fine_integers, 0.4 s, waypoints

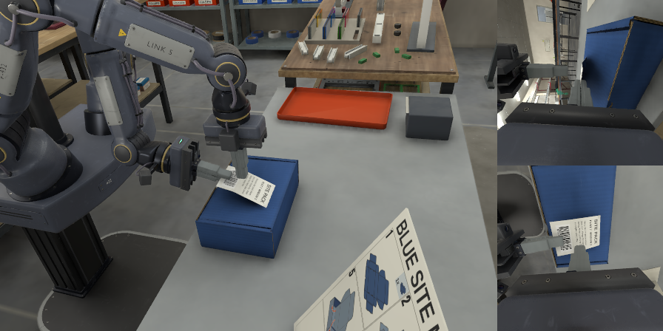R 529 -83 147, 3 0 -100, 100 2 3, 0. L 483 -68 116, 97 1 -24, -24 0 -97, 0. Base. Camera 787 -697 618, -30 77 -57, 95 30 -9
52909,-8345,14655,21915,22284,326,0,48326,-6767,11619,-13942,13763,-10734,0,0,0,0

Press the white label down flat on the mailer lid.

52989,-7137,11389,22025,22191,324,0,48506,-6892,9846,-14481,14185,-10291,1400,-6,-8,-2
